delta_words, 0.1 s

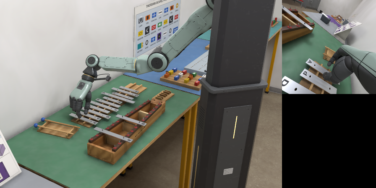R -269 940 1672, -1 100 -2, -53 -3 -85, 15, tips 20 33 149, 20 80 151, 8 53 89, -14 48 80. Base. Camera 994, 1 44 90, 100 -3 0

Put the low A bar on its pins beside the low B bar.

R left 1 down 5 near 1 tipaway 0 open 1t500499500i500500500m500500500r500500500 B500500500
